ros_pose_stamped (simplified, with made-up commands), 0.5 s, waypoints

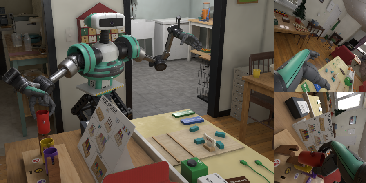R 362 -691 1050, 55 -24 -80, 40 92 0, 46, tips 16 11 124, 24 73 125, 6 72 126, -10 43 56, -22 42 51. L 477 310 1227, 55 -75 -37, -77 -63 12, 96, tips 15 12 123, 21 -106 124, 4 -106 125, -13 -107 122, -28 -104 102. Base. Camera 1528 -1374 1592, -63 71 -32, 75 66 -1
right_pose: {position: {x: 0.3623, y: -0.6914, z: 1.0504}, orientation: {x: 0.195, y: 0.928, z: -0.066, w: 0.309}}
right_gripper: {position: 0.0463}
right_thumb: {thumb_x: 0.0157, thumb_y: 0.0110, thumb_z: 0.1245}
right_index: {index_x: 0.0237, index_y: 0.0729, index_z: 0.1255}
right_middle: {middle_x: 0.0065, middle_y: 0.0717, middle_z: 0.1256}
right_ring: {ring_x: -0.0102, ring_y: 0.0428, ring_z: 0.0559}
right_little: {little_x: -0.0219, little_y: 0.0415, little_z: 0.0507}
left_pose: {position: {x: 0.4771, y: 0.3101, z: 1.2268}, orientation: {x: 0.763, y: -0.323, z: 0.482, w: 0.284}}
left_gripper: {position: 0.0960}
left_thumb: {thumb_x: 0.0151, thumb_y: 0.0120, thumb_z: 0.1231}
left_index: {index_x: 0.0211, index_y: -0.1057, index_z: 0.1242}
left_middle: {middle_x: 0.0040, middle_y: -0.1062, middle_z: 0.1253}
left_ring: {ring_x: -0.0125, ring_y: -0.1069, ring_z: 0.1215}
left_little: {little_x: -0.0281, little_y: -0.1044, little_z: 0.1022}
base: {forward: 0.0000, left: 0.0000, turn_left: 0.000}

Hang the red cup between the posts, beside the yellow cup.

right_pose: {position: {x: 0.3611, y: -0.6922, z: 0.9936}, orientation: {x: 0.190, y: 0.930, z: -0.067, w: 0.307}}
right_gripper: {position: 0.0314}
right_thumb: {thumb_x: 0.0163, thumb_y: 0.0330, thumb_z: 0.1215}
right_index: {index_x: 0.0227, index_y: 0.0609, index_z: 0.1233}
right_middle: {middle_x: 0.0067, middle_y: 0.0619, middle_z: 0.1229}
right_ring: {ring_x: -0.0106, ring_y: 0.0422, ring_z: 0.0557}
right_little: {little_x: -0.0212, little_y: 0.0407, little_z: 0.0514}
left_pose: {position: {x: 0.4775, y: 0.3103, z: 1.2265}, orientation: {x: 0.764, y: -0.323, z: 0.482, w: 0.284}}
base: {forward: 0.0000, left: -0.0001, turn_left: 0.000}
